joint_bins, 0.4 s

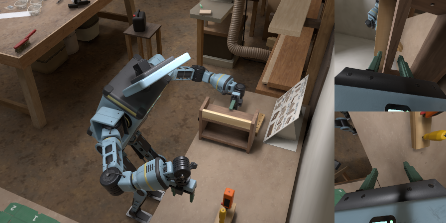R joints 120 61 -73 89 92 -109 118, 520 -419 1042, 0 2 -100, 100 0 0, 72. L joints 71 56 -46 78 156 -76 -3, 532 268 968, 3 -100 0, 1 0 -100, 44. Torso joints 397. Base. Camera 863 -1164 2312, -34 65 -68, 90 42 -5

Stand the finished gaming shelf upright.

127 128 128 128 128 128 128 167 117 125 170 118 110 102 149 102 129 128 128 128
